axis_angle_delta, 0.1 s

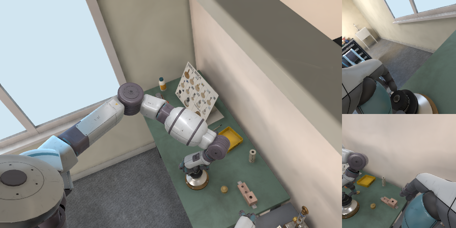R 595 -194 317, -12 46 -88, 97 26 0, 119, tips 21 -14 152, 30 130 154, 6 130 155. L 621 181 108, -1 1 -100, 94 -35 -2, 29, tips 24 -24 133, 24 -92 135, 9 -54 93. Camera 399 -511 1438, 15 62 -77, 90 -40 -15

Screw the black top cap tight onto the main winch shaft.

right position: 0.0 0.0 -0.1; rotation: -0.42 0.86 0.28 0.1; thumb: 0.0 0.0 0.0
left position: 0.1 0.0 0.0; rotation: -0.01 0.01 1.00 21.0; gripper: 2.9; thumb: 0.0 0.0 0.0; index: 0.0 0.1 0.0; middle: 0.0 0.0 0.0
